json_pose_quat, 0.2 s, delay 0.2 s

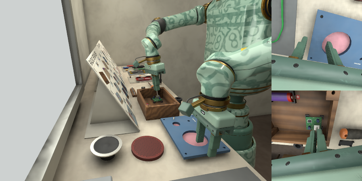R 438 27 872, -12 9 -99, 31 -94 -12, 4. L 386 400 837, 0 0 -100, 7 -100 0, 47. Base. Camera 611 729 1145, -9 -92 -37, -99 11 -3
{"right": {"position": [0.438, 0.027, 0.872], "rotation": [0.052, -0.984, -0.159, 0.053], "gripper": 0.004}, "left": {"position": [0.386, 0.400, 0.837], "rotation": [0.002, -0.999, -0.034, -0.001], "gripper": 0.047}, "base": [0.000, 0.000, 0.000]}

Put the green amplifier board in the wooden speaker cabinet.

{"right": {"position": [0.436, 0.028, 0.866], "rotation": [0.009, -0.987, -0.159, 0.015], "gripper": 0.000}, "left": {"position": [0.387, 0.399, 0.825], "rotation": [0.002, -0.999, -0.034, -0.003]}}
